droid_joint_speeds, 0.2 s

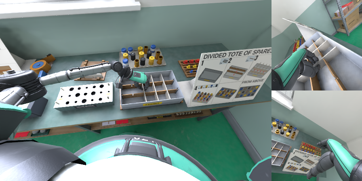R joints 10 124 32 102 117 -79 28, 417 -310 527, 0 0 -100, 100 0 0, 96, tips 15 -12 123, 21 106 124, 4 106 125, -13 107 122, -28 104 102. L joints 60 46 -79 102 94 -41 -42, 423 17 40, 1 -18 -98, -13 97 -18, 0, tips 17 -44 121, 21 -58 124, 4 -56 123, -10 -40 66, -21 -39 60. Torso joints 282. Base. Head 8 53. Camera 108 10 522, 52 9 -85, 14 -99 -1

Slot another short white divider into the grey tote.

[0.00, 0.00, 0.00, 0.00, 0.00, 0.00, 0.00, 0.00, 0.000, 0.000, 0.000, 0.000, 0.000, 0.000, 0.000, 0.000, 0.000, 0.000, 0.000, 0.000, 0.000, 0.000, 0.000, 0.00, -0.01, 0.00, -0.01, 0.00, 0.00, 0.00, 1.00, -0.004, 0.064, 0.028, 0.003, -0.039, 0.013, -0.002, -0.029, 0.013, 0.000, 0.000, 0.000, 0.000, 0.000, 0.000, 0.000, 0.000, 0.000, 0.00, 0.00, 0.00]
